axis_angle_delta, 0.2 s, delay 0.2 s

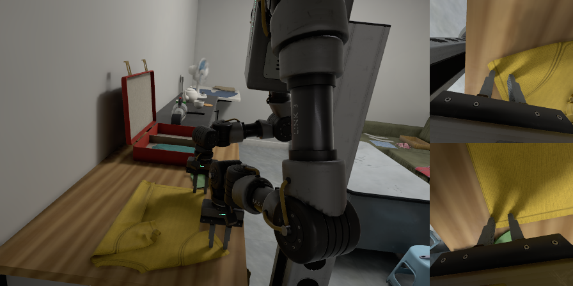R 238 -188 14, 0 0 -100, 100 3 0, 28. L 148 110 14, 0 0 -100, 100 3 0, 28. Base. Camera 154 781 520, 5 -95 -31, -99 -8 10

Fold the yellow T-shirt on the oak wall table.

right position: 0.4 0.1 -0.2; rotation: -0.12 0.99 0.00 0.5; gripper: 2.1
left position: 0.5 0.0 -0.2; rotation: -0.07 0.35 -0.93 0.3; gripper: 1.8
base: 0.0 0.0 0.0
